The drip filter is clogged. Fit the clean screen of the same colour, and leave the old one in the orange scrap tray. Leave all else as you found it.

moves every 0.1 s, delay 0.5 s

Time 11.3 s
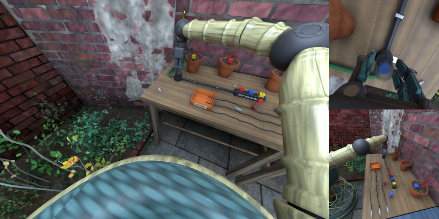C549 R524595430500600500442500418056e589524329

R500499499500553500500
R499499499500553500500
R500500500500554500500
R500499500500554500500
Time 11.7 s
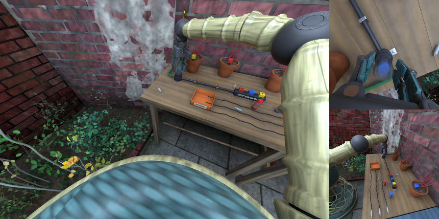C549 R524595429500600500401500485056e585519327

R500499499500555500500e482483495
R500500500500556500500
R500499500500556499500
R500500500500556500500
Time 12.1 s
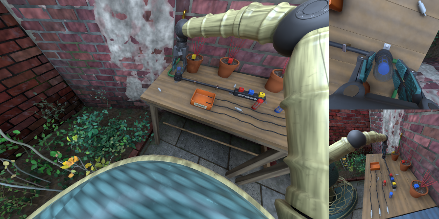C549 R524595429500600500421500561056e580512325

R500500500500556500460
R500499499500540500460
R500499499500516500460
R499500499500487500490e521514505
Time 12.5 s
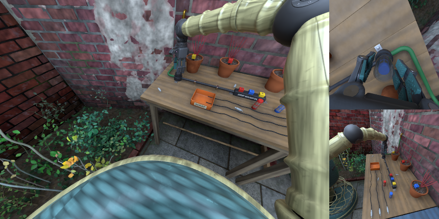C549 R524595430500600500492500600056e573506324

R499499499500462500490e539529511
R500499499500448500490
R500499499500443500500
R500499500500443501500
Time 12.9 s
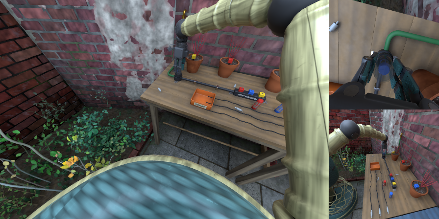C549 R524595429500600500555500583041e568502322

R500499500499445501500
R500499500499446501500
R500499500499446500500
R499499500500447500500
